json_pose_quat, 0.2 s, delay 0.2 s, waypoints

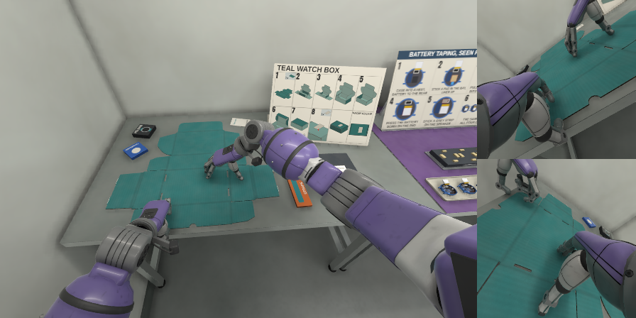R 548 -106 866, 1 2 -100, 38 92 2, 96, tips 15 -12 123, 21 106 124, 4 106 125, -13 107 122. L 433 94 857, 17 -4 -98, -96 20 -18, 22, tips 16 -21 107, 17 -73 108, 6 -43 74, -10 -40 67. Base. Head -17 46. Camera 112 -24 1407, 67 -21 -72, -29 -96 0
{"right": {"position": [0.548, -0.106, 0.866], "rotation": [0.004, 0.194, 0.981, 0.011], "gripper": 0.096, "thumb": [0.015, -0.012, 0.123], "index": [0.021, 0.106, 0.124], "middle": [0.004, 0.106, 0.125], "ring": [-0.013, 0.107, 0.122]}, "left": {"position": [0.433, 0.094, 0.857], "rotation": [0.055, -0.627, 0.774, -0.069], "gripper": 0.022, "thumb": [0.016, -0.021, 0.107], "index": [0.017, -0.073, 0.108], "middle": [0.006, -0.043, 0.074], "ring": [-0.010, -0.040, 0.067]}, "base": [0.000, 0.000, 0.000], "head": [-0.299, 0.800]}

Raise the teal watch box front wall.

{"right": {"position": [0.548, -0.107, 0.862], "rotation": [-0.001, 0.197, 0.980, 0.001], "middle": [0.003, 0.108, 0.126]}, "left": {"position": [0.434, 0.093, 0.854], "rotation": [0.054, -0.629, 0.773, -0.067], "gripper": 0.023, "thumb": [0.017, -0.021, 0.107], "index": [0.016, -0.073, 0.108]}}
